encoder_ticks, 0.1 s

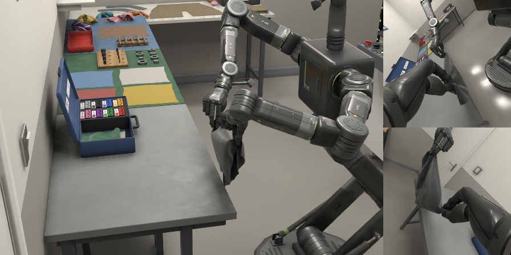R joints 123 28 -133 117 1 -17 113, 457 23 999, 22 32 -92, 52 76 39, 0, tips 14 39 125, 23 47 125, 6 49 126, -10 43 56, -22 42 51. L joints 86 61 -66 83 129 -91 -67, 451 286 1072, -1 -17 -98, 8 98 -17, 0, tips 16 -38 125, 25 -50 126, 8 -50 127, -10 -43 56, -22 -42 51. Torso joints 291. Base. Camera 865 1662 1808, -17 -88 -44, -98 19 -1
3446,2368,532,3383,2063,1860,3335,0,14,39,125,23,47,125,6,49,126,-10,43,56,-22,42,51,3023,2741,1298,2988,3514,1012,1289,0,16,-38,125,25,-50,126,8,-50,127,-10,-43,56,-22,-42,51,291,0,0,2048

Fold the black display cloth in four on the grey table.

3392,2372,538,3380,2003,1823,3356,1,17,60,117,21,39,121,5,37,120,-10,43,56,-22,42,50,3012,2742,1296,2993,3511,1023,1284,0,17,-62,115,21,-38,121,5,-38,120,-10,-42,56,-21,-41,52,291,0,0,2048
